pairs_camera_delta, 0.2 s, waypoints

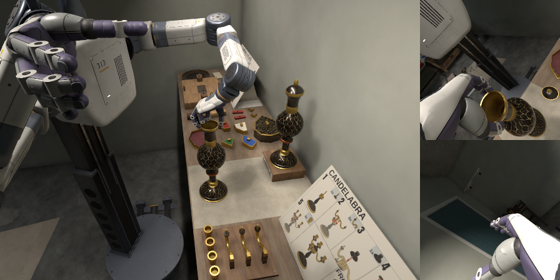R -101 -92 258, 96 12 -27, -29 60 -74, 96, tips 15 -12 123, 21 106 124, 4 106 125, -13 107 122, -28 104 102. L -1 -54 929, 4 79 61, 96 14 -24, 60, tips 17 -10 124, 24 -85 125, 5 -84 125, -10 -43 56, -22 -41 51. Base. Camera 884, -5 -79 -62

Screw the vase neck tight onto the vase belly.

R: position x=+0 y=+0 z=+0 | L: position x=+1 y=+1 z=+1 rotation rx=+0.1 ry=+1.4 rz=+1.0 grip=-15 thumb thumb_x=-3 thumb_y=-16 thumb_z=-2 index index_x=-1 index_y=+9 index_z=+0 middle middle_x=+0 middle_y=+8 middle_z=-1 ring ring_x=+0 ring_y=+1 ring_z=+0 little little_x=+0 little_y=+0 little_z=+0 | base forward=+0 left=+0 turn_left=+0.0
